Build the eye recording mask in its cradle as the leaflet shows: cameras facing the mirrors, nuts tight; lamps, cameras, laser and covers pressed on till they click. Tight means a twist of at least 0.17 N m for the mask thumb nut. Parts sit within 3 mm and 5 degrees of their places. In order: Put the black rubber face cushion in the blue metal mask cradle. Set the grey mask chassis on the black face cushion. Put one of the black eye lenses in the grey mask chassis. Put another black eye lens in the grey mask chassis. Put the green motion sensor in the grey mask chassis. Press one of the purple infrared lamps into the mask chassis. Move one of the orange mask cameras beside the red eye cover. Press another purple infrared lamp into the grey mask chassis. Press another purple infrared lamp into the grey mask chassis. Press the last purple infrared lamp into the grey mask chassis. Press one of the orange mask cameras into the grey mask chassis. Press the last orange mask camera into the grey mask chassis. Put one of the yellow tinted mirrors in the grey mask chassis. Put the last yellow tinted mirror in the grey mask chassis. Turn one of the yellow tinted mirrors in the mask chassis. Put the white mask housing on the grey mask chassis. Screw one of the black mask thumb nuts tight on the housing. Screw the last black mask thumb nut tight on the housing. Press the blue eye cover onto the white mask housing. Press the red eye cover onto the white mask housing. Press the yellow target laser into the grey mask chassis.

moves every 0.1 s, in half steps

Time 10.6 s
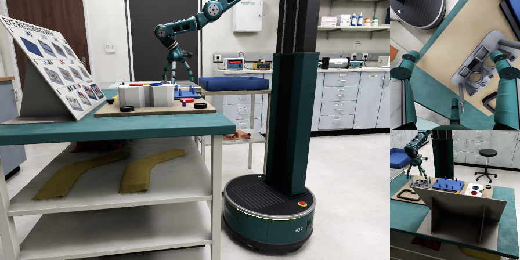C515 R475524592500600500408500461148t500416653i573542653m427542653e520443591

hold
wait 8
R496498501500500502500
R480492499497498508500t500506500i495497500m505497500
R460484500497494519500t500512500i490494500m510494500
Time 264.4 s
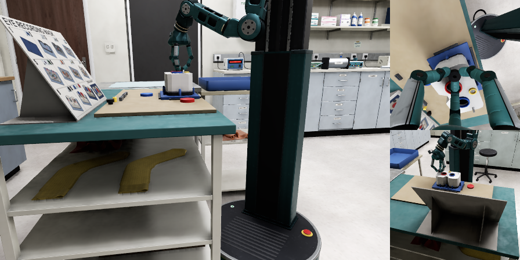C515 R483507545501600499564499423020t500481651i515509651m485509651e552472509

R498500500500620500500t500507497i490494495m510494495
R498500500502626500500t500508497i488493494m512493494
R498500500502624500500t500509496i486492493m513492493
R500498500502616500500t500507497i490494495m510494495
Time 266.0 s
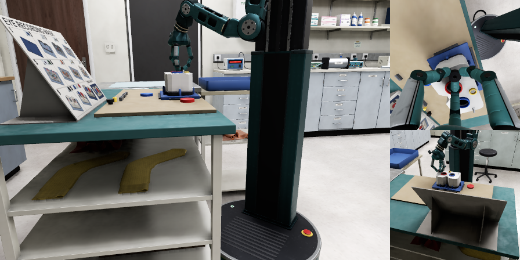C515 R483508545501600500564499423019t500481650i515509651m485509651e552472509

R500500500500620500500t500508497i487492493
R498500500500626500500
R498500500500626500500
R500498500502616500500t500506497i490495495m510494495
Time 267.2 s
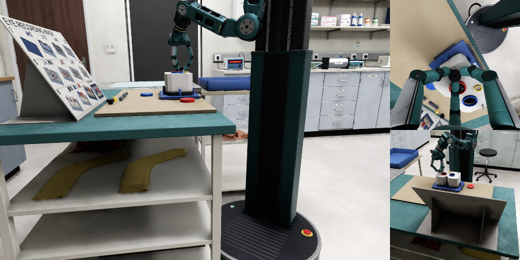C515 R483508545501600500563499422023t500480651i517510651m483510651e550472509

R498498500500426502500t500501500i497498499m503498499
R498498502500476502500t500506498i490494496m509495496
R500500500500540502500t500511496i485491492m515491492
R500502500500592500500
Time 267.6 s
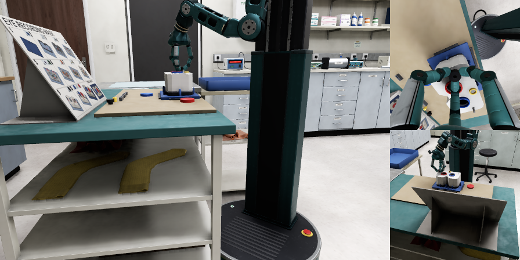C515 R483507545500600500564500423019t500481651i516509651m485509651e552472508

R498500500500618500500t500509496
R498500500500626500500
R500500500500626500500t500509496
R500500500502616498500
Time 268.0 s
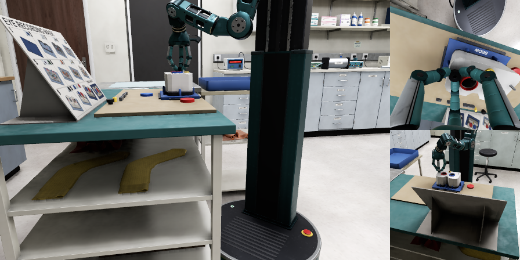C515 R483508545499600500481499402019t500481651i516509651m485508651e542470510

R500500500502574498500
R500500500500530498500
hold
Rt500507497i489493494m511494494
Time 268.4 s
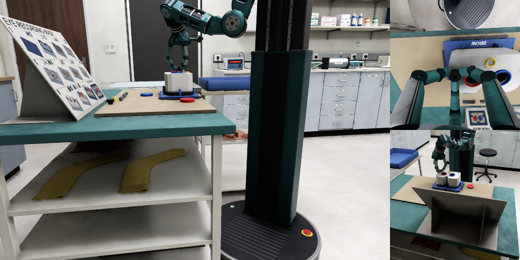C515 R483508545500600500459500409019t500481651i516509651m485508651e537468512

Rt500504499i493496497m506496497
Rt500501499i498499499m502499499
R500500500500492500500t500499500i501500500m499500500
R500500500500452500500
R500500500500406500500
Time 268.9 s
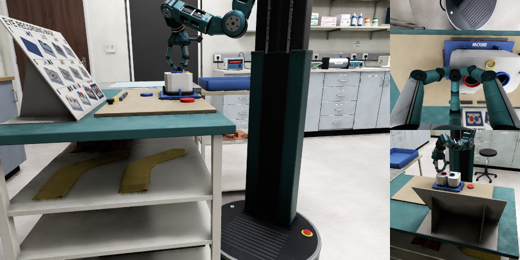C515 R483507545500600500472500404023t500480651i517510652m484509651e538469511

R502500500500384500500
R502498500500378500500
R502500500500378502500
R500500500500386502500t500498501m499500501
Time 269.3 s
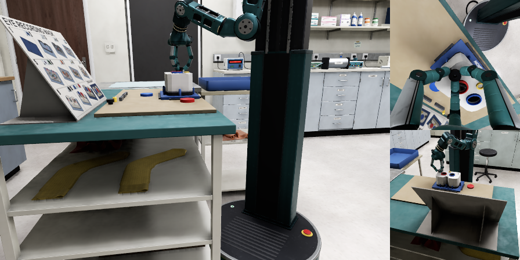C515 R483507545501600500554499416023t500480651i517510652m484509651e550472509

R498500502500426502500t500502500i495497498m504497499
R498500500500474502500t500507497i489494495m510494495
R500500500500540500500t500511495i485491492m515491492
R500500500500594500500
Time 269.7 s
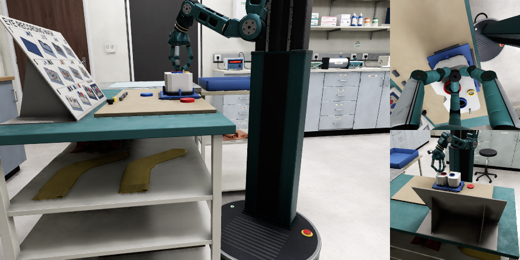C515 R483507545501600500571499429020t500481651i516509651m485509651e552472509

R498500500500620500500t500508497i488493494m512493494
R498500500500624502500t500509496i487492493m513493493
R500500500500624500500
R500498500500616500500t500507497i490494495m510494495
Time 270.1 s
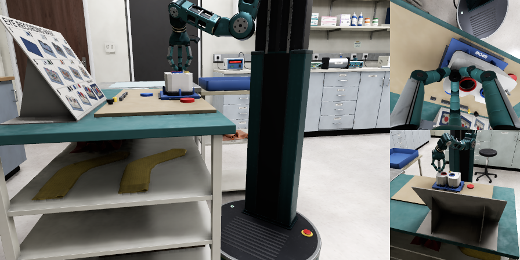C515 R483508545499600500492499400020t500481651i516509651m485509651e542470510

R500498500502576498500t500502499i497498498m503498498
R500500500502522498500t500499500i501500500m499500500
R500500500500456498500
R502500500498406500500
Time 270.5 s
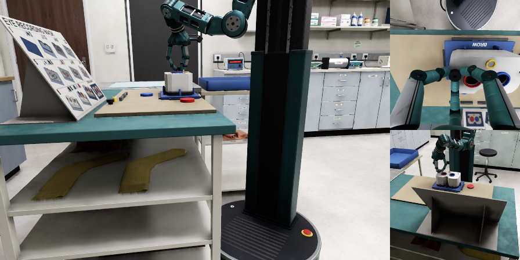C515 R483508545500600500472500404023t500480651i518510652m484509651e538469511

R502500500498382500500
R500500500500378500500
R500500500500378500500
R500500500500386502500t500497501i499500501m500500501
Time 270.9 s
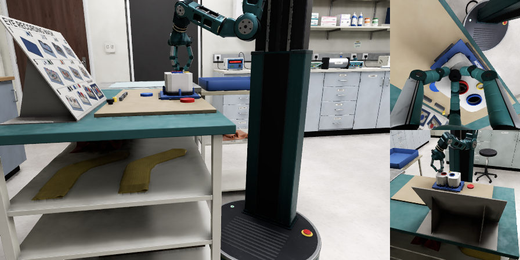C515 R483508545502600499554499416023t500479651i517510651m483510651e550472509

R500498500501424504500t500501500i496498499m504498499
R498498500501474504500t500506498i490494495m510494495
R500500500500540500500t500512495i485491491m515491491
R500500500500594500500t500510496i486492492m514492492
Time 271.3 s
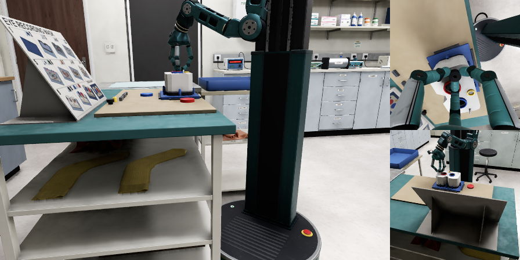C515 R483508545501600500571499429020t500481651i516509651m485509651e552472508

R498500500500620500500t500510496i486492493m514492493
R498500500500624500500
R498500500500626500500
R498498500502616500500t500507497i489494495m510494495
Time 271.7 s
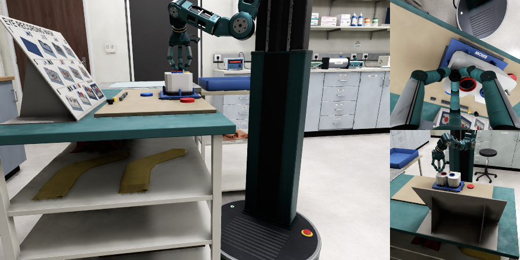C515 R483508545499600499491499400019t500482651i516509651m486508651e542470510

R498498500502574498500t500502499i496498498m504498498
R500500500500522498500t500499500i501500500m499500500
R500500500498458498500t500499500
R500500500498408500500
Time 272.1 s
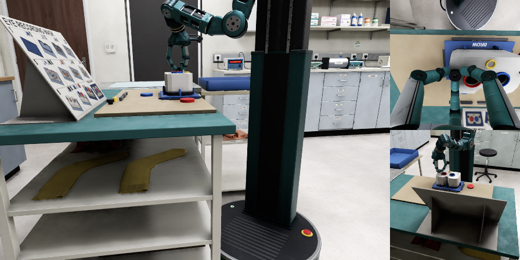C515 R483508545500600500472500404022t500480651i518510652m485509652e538469511

R502500500500382500500
R502500500500378500500
R502500500500378500500
R500500500500386502500t500499501
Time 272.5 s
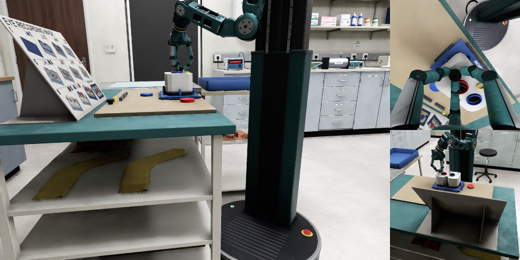C515 R483508545501600499554499416023t500480651i518510652m484509652e550472509

R498500502500424502500t500504499i492496497m507496497
R500500502500474502500t500509496i487492493m513493493
R500500500500540502500t500511495i484491492m515491492
R500500500500594500500t500509496
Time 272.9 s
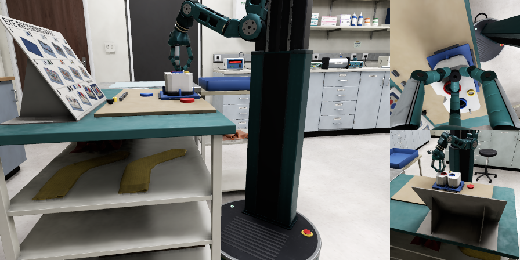C515 R483508545501600500571500430019t500482651i516509651m485509651e552472508

R498500500500620500500i487492493
R498500500500624500500
R500500500500624500500
R500500500500618500500t500506497i490494495m510494495
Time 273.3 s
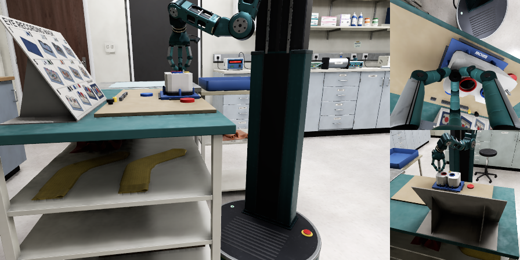C515 R483508545500600500491499400019t500482651i516509651m485508651e542470510

R500498500502574498500t500502499i497498498m504498498
R500498500500520498500t500499500i501500500m499500500
R500500498500456500500t500499500
R500500498498408500500
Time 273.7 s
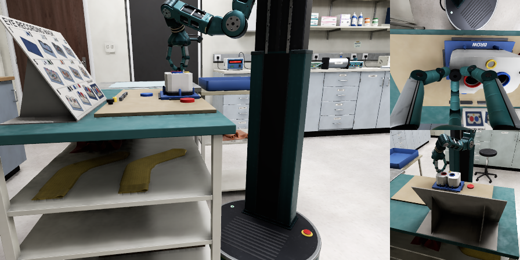C515 R483508545500600500472500404023t500480651i518510652m484509651e539469511

R502500498500382500500i499500500
R502500502500378500500
R500500500500378500500
R500500500500386502500t500497501i501501500m498501501
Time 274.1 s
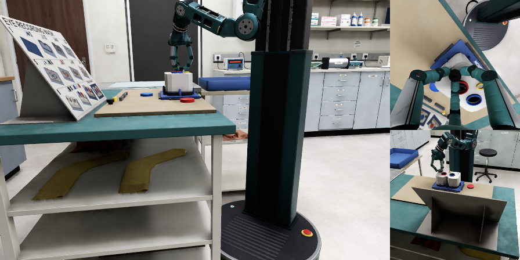C515 R483508545501600499554499416023t500480651i518510652m484509651e550472509

R500500502501424504500t500502500i495497498m504497498
R500500502500476502500t500507498i489493495m511494495
R500500500500540500500t500512495i484491492m516491492
R500500498500592500500t500509496
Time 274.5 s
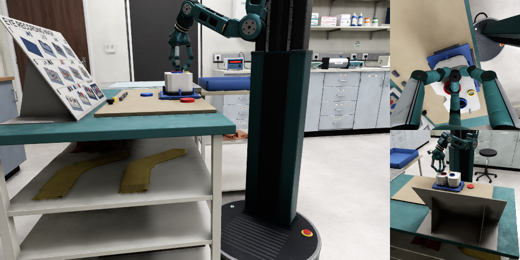C515 R483508545501600500571499429020t500481651i516509651m485509651e552472508

R498500500500620500500
R498500500500626500500m513492493
R498500500500626500500
R498500500502616500500
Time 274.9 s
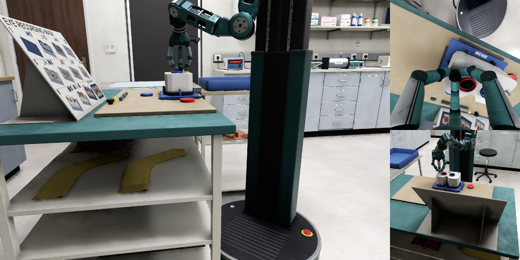C515 R483508545499600499491499400019t500481651i516509651m485509651e542470510

R498498500502574498500
R498498500500530498500
hold
hold
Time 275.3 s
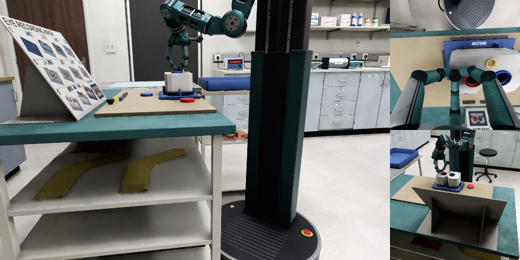C515 R483508545500600500459500409019t500481651i516509651m485509651e537468511

Rt500506497i490494495m510494495
Rt500502499i496498498m504498498
R500500500500492500500t500499500i501500500m499500500
R500500500500452500500t500499500i501501500m499501500
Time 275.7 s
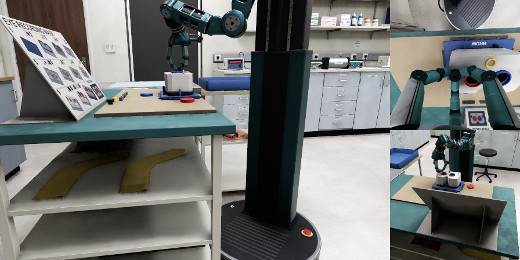C515 R483508545500600500461500408021t500481651i517510651m485509651e537468511

R500500498500408500500
R502500500500384500500
R502498500500378500500
R502500500500378500500
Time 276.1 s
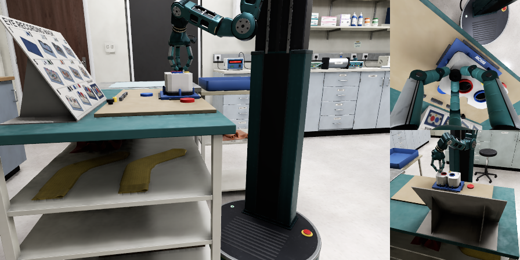C515 R483508545501600500534499406024t500480651i518510652m484509651e547471509

R500500500500386502500t500497501i499499501m500500501
R500500502500424502500t500500501i497499499m502499499
R500500502500476502500t500505498i491495496m509495496
R502502500500542500500t500511495i485492492m515492492
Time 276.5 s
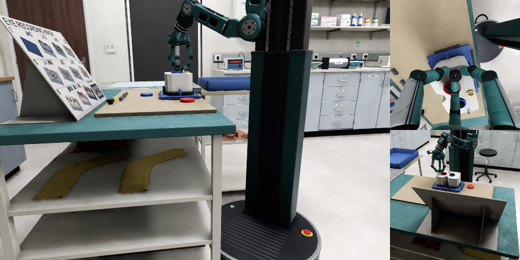C515 R483508545500600500578500437023t500480652i517510652m484509652e553472509

R500500500500594500500t500510495
R498500500500618500500
R498500500500624500500
R498498500500624500500t500508497
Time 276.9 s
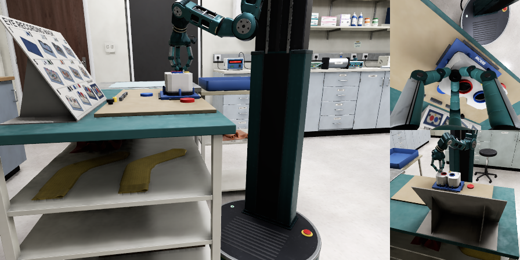C515 R483508545500600499514499401019t500482650i516509651m485509651e545471509

R498498500502618500500t500506498i490494495m510494495
R498498500502576498500t500502499i497498498m504498498
R500498500500522498500t500499500i501500500m499500500
R500500500498456498500
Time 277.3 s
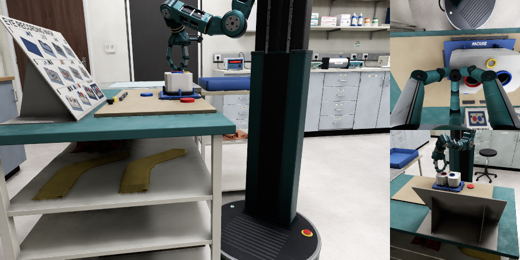C515 R483508545500600500461500408021t500481651i517510651m485509651e537468511

R500500498498406500500
R502500498500382500500
R502500500500380500500
R502500500500380500500t500501499
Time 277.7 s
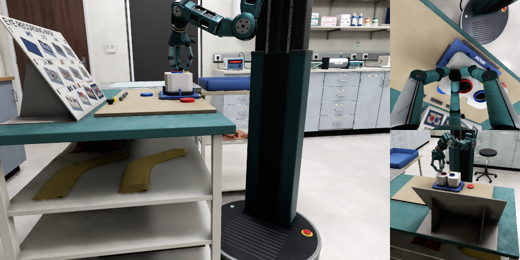C515 R483508545501600499534499406023t500480651i518510651m484509651e547471509

R500500502500386502500t500499501
R498500502501424504500t500503499i493496497m507496497
R500500500500474502500t500508497i487493494m513493494
R502500498500540500500t500510495i485491492m515491492
